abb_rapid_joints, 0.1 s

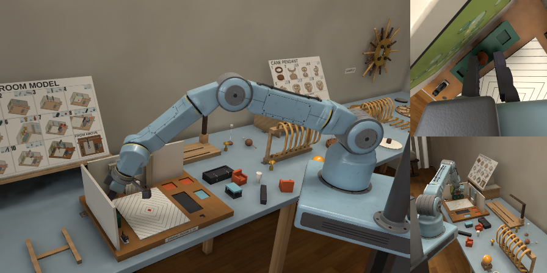R joints -23 70 6 62 -20 26 3, 733 325 71, 40 18 -90, 44 -90 1, 19. Torso joints 587. Base. Camera 176 1079 702, 30 -87 -40, -93 -35 7
MoveAbsJ [-23.3,70.0,5.8,61.7,-20.1,26.2,2.6], vmax, fine, tool0;
g_MoveTo 19.0;
Set_torso [587.1];
Set_base [0.0,0.0,0.0];

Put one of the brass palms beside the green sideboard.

MoveAbsJ [-23.4,69.9,5.7,61.8,-20.0,26.2,2.7], vmax, fine, tool0;
